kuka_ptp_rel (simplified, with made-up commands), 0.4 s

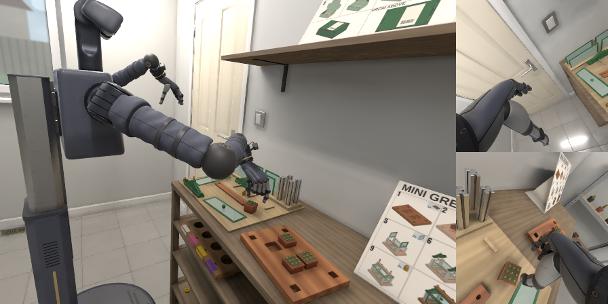R joints 58 52 -69 100 38 -108 118, 530 -369 93, 0 0 -100, 21 -98 0, 37, tips 15 11 124, 15 82 125, 6 44 74, -10 40 66, -21 39 59. L joints 103 66 -69 125 82 -94 56, 456 259 388, 0 0 -100, -100 0 0, 96, tips 15 12 123, 21 -106 124, 4 -106 125, -13 -107 122, -28 -104 102. Torso joints 772. Base. Camera -79 -930 484, 60 75 -26, 79 -61 8

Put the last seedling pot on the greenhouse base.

R: PTP_REL {A1 -0.39, A2 -3.27, A3 -1.02, A4 0.02, A5 -2.29, A6 0.18, A7 -0.09}
R: GRIP(37.1)
